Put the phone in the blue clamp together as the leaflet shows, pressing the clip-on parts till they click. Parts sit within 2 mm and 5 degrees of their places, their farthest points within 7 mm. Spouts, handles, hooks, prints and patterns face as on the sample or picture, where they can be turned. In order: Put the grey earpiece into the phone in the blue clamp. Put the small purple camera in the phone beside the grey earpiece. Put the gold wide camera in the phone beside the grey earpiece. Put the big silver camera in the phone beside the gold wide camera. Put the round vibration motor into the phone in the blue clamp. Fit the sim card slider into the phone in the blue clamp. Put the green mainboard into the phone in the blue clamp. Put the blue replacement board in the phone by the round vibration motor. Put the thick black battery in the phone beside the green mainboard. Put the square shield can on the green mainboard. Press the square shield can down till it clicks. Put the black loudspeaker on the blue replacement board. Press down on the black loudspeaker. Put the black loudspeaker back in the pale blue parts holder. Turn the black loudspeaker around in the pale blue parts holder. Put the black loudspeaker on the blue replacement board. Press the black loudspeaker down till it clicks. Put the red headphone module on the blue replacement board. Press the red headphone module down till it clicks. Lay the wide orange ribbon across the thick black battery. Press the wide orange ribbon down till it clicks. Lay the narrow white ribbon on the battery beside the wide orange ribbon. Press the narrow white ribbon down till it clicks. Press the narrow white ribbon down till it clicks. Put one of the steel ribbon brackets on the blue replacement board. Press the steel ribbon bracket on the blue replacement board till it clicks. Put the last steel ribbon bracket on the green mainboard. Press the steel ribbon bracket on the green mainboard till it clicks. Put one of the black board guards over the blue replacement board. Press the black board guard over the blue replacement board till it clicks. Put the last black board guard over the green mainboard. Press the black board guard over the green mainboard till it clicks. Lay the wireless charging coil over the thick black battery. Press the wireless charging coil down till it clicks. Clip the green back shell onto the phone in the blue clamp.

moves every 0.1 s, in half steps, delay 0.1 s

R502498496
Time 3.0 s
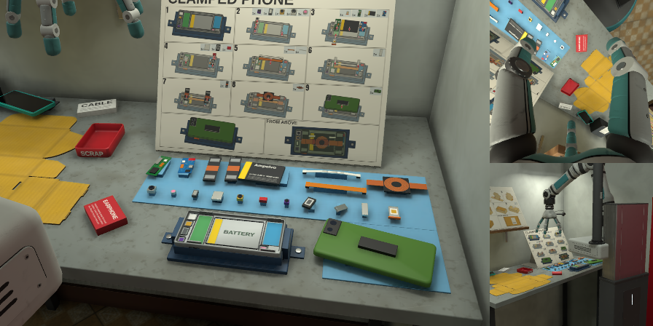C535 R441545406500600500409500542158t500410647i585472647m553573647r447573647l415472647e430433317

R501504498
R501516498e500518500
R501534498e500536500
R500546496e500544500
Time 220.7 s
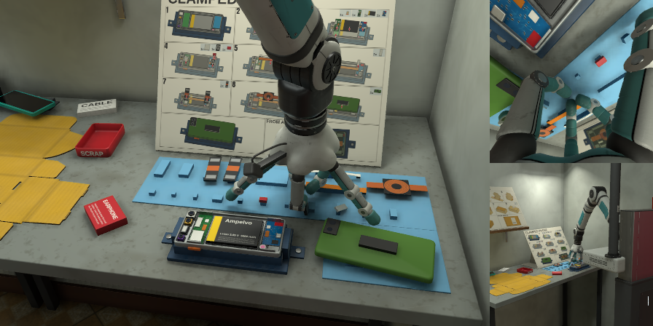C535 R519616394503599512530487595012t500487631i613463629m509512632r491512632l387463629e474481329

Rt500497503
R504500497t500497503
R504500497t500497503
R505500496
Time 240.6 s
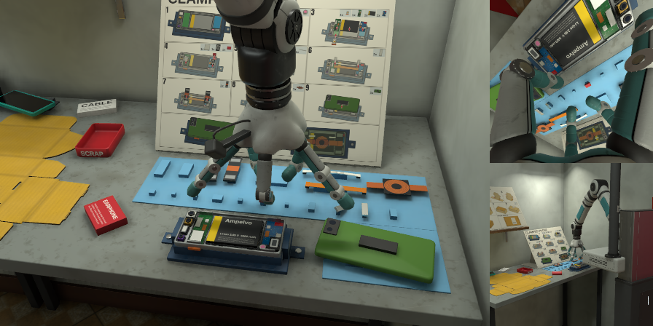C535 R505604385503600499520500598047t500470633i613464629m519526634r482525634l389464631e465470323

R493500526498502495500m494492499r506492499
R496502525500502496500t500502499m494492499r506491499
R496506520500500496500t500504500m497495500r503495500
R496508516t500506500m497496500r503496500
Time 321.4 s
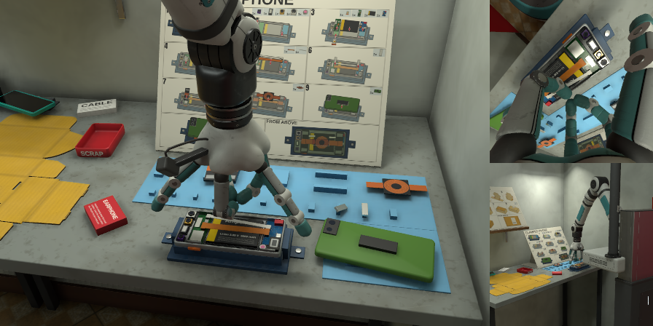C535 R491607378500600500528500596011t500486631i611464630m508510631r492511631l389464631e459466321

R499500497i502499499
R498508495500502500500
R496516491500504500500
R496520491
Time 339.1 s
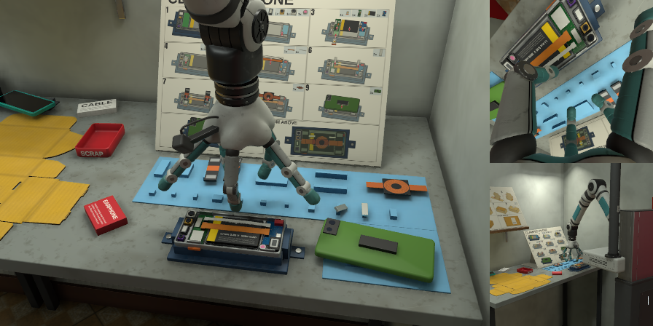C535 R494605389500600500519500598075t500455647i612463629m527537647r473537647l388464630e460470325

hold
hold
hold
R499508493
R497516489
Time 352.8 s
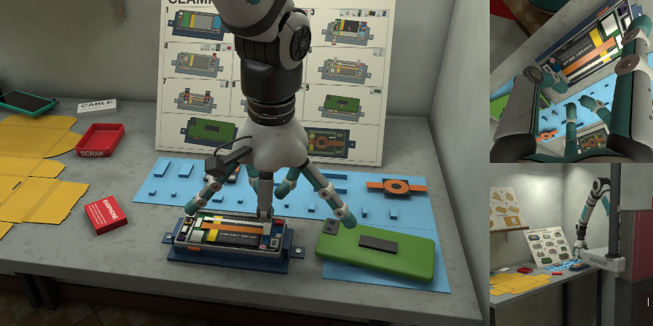C535 R504605378498600501516499599029t500478633i608465633m513518633r487518632l388463629e465467319

R503496524499500497500
R502496510
hold
hold
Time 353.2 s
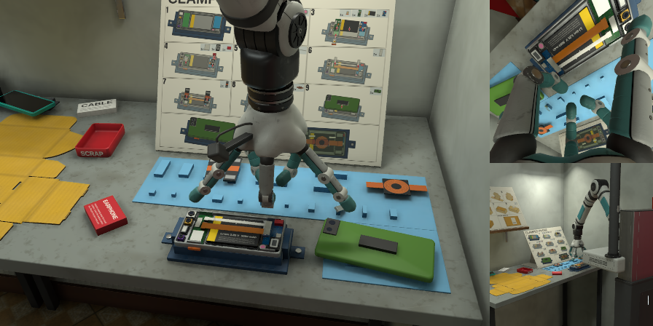C535 R505604383500600500516500599029t500478633i608465633m513518633r487518632l388463629e465470323

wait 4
R502498496
hold
hold
hold
R499500497t500496500m502503500r498503500
R499504497t500493500m504506500r496506500
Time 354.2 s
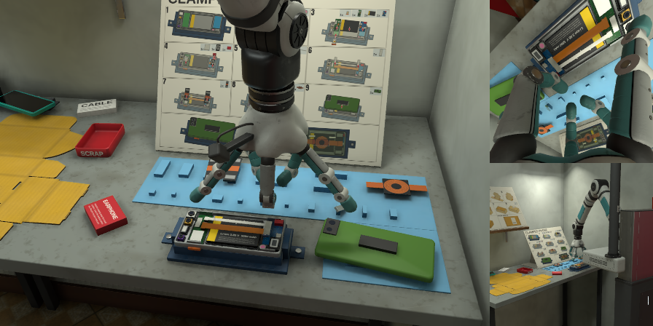C535 R505604383500600500516500599029t500478633i608465633m513518633r487518632l388463629e465470323

Rt500490501m506508501r494508501
R501504498t500489505m507509505r493509505
R501504498t500490508m507509509r493510509
R499504497t500491510m505507509r494509511
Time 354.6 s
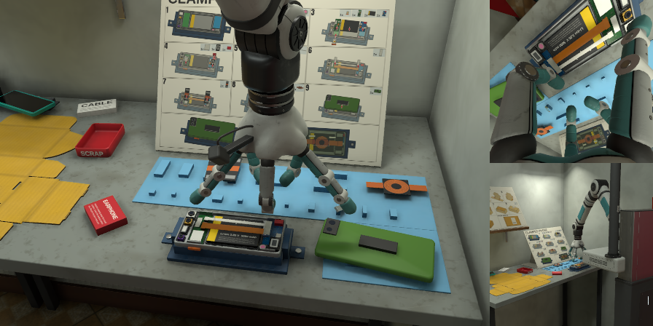C535 R505605383500600500516500599048t500468634i608465633m519526634r481525634l388463629e465470323

R498502499t500491509m506509509r495508509
R499502497r496506506
R501502498t500497502m503504503
R501504498r499501501
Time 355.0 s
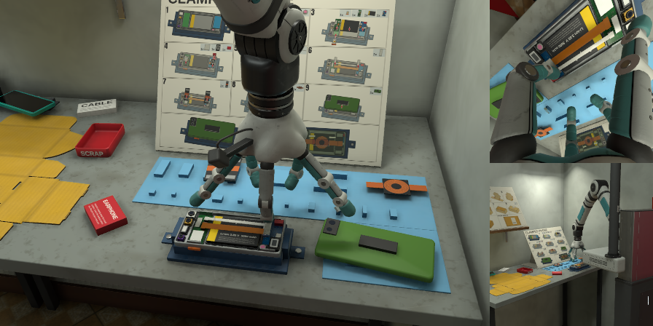C535 R505606383500600500516500599073t500456646i608465633m526536646r474536646l388463629e466470323

R501508498t500499500
R501510498t500498501
R501512498
R499516497
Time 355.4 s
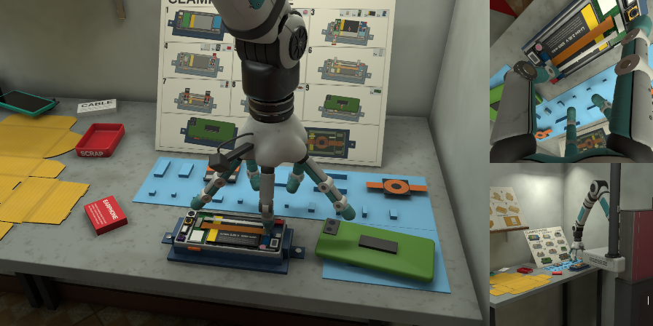C535 R505608383500600500516500599076t500455646i608465633m527537646r473537647l388463629e466471324

R499522497
R499528497
R499534497
R499538497t500498502
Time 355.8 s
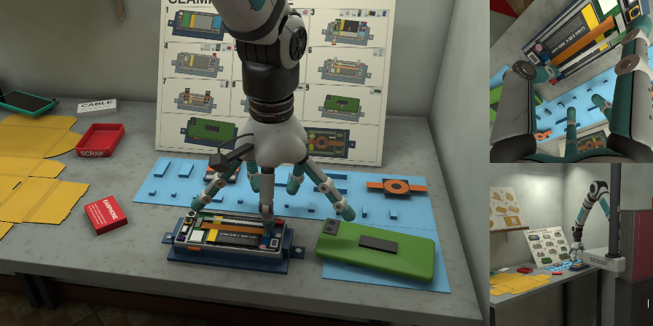C535 R505609383500600498516502599075t500455645i608465633m527537646r473537647l388463629e467473326

Rt500497503
R500536500
Rt500496504
hold
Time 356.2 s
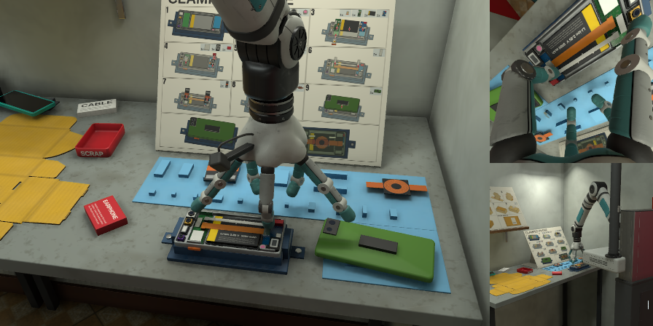C535 R505609383500600495516505599075t500455644i608465633m527537646r473537647l388463629e467474327

hold
Rt500496505
hold
hold
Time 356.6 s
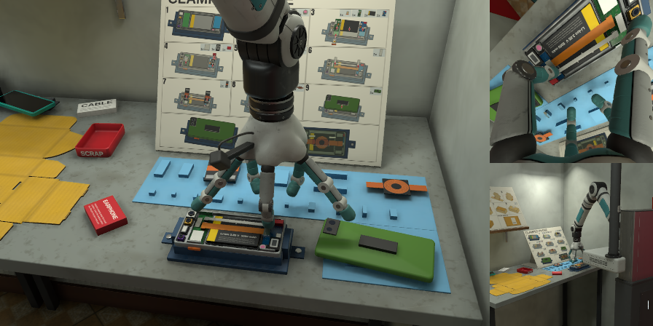C535 R505609383500600495516505599076t500455646i608465633m527537646r473537647l388463629e467474327

R499528497t500495504
R499518497
R500506496
R498496495
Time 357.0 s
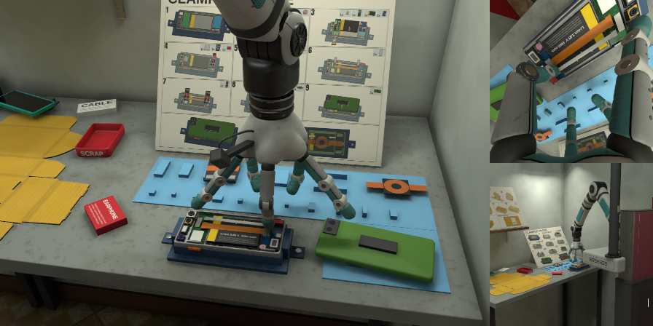C535 R505608383500600496516504599076t500454648i608465633m527537646r473537647l388463629e467473326

R498488495t500496501
R503480495t500496500
R510478494t500501498
R514482494t500503497
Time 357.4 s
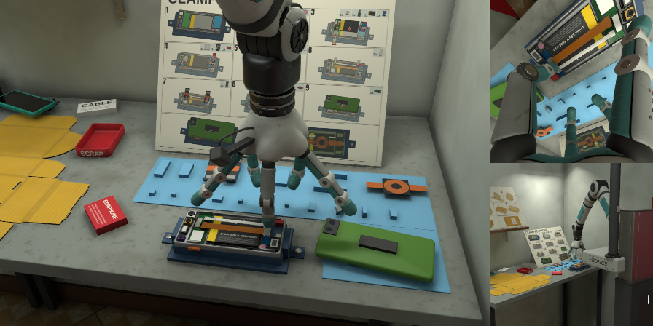C535 R506605383500600500516500599079t500451649i608465633m527537646r473537647l388463629e466470323

R511490497
R505496498
hold
hold
hold
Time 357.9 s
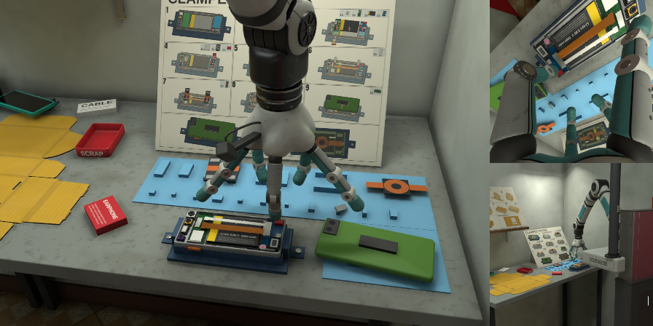C535 R507604383500600500516500599077t500454647i608465633m527537646r473537647l388463629e466470322

R509500500t500504498i505498496m498498499r502497498
R520500504503498499500t500507494m496495495r504494494
R536500508503496499500t500510490m494492491r506492490
R551500511503494499500t500511488m494491488r506491488
R562502515504494500500t500511492m494491491r506492492
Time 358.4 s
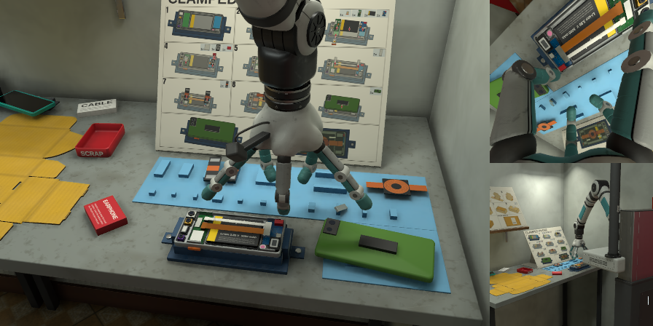C535 R512604384500600501514499599063t500461641i612463630m523532642r477531641l388463629e468471323

R568502516505494498500t500509496m494492495r506492496
R570500517505494498500m494491498r506492498
R566500517505494498500m496495499r504495499
R554508513504494497500t500503499m497496499r503496499
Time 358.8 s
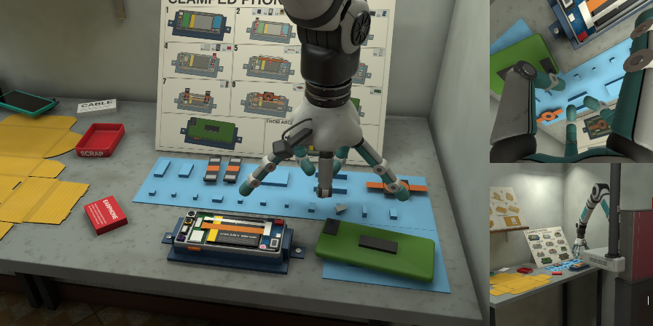C535 R528604388500600505509495599036t500473633i613463629m515521633r485520633l388463629e477478325

R541514508504494497500t500505499m499498500
R524524506t500502498i498501502m497495498r503495498l501501501
R514530503t500501500i501500500m500499500r500499500l499500500
R504530500t500501499i500500501m499499499r501499499
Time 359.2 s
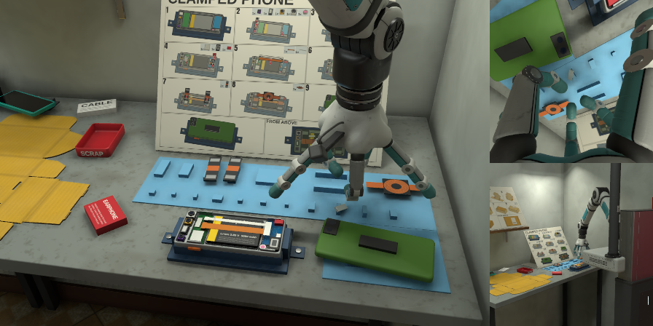C535 R535608390501600506506493600028t500477632i612463629m513517632r487517632l388463630e480483326

R501520498t500506498i496501503m497497498r502497498l504501504
R499510497t500499501i500500499m500501501r500501501l501500500
Rt500500501i502500498
Rt500498502r498503502l497499497
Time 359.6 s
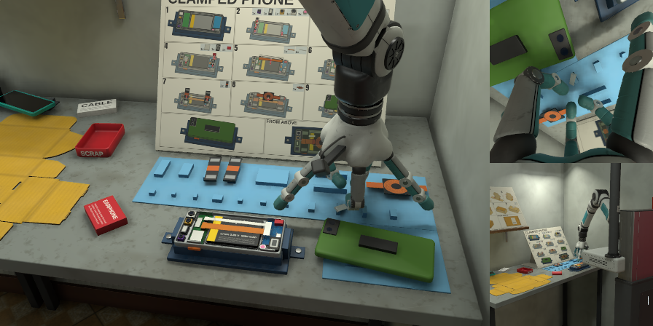C535 R536613390501600507506493600024t500479631i610464631m511516631r489516631l390464632e482486328

Ri501500499l498499498
Rm501501500
Rl496499496
hold
Ri500500501
hold
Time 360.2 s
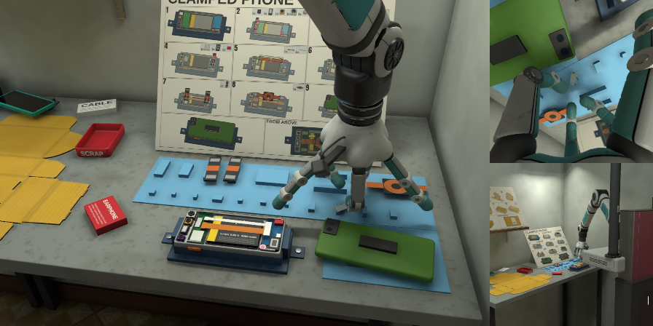C535 R536613390501600507506493600028t500478633i613464629m513518632r487518633l390464632e482486328

R499508497i500499500
R501518498
R501520498
R499518497i502500498
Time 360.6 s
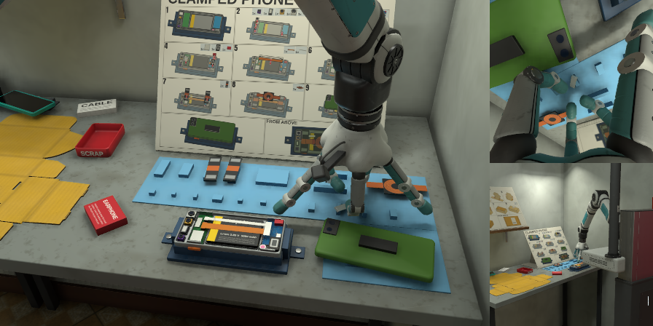C535 R536616390501600507506493600029t500478633i610464631m513518632r487518633l390464632e483487329

R496512498
R496508500
R496504503
R496500503
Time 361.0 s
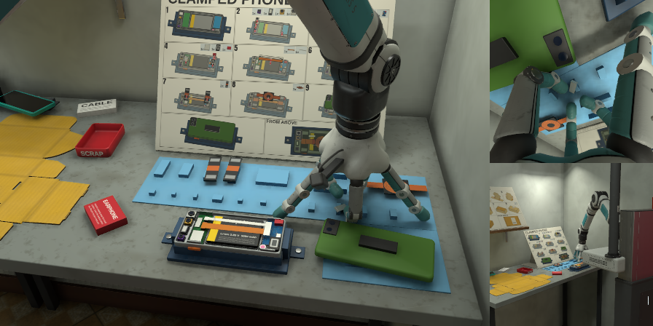C535 R536618391501600507506493600028t500478633i610464632m513518632r487518633l390464632e483489329

R496498503
R495498502
hold
hold
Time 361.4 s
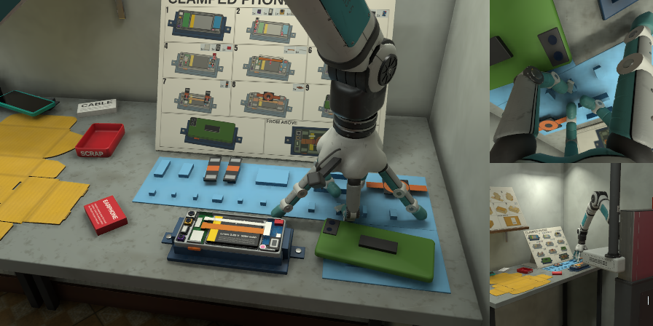C535 R535618391501600507506493600028t500478633i610464632m513518632r487518633l390464632e483489330

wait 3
R498498499
hold
R497496501
hold
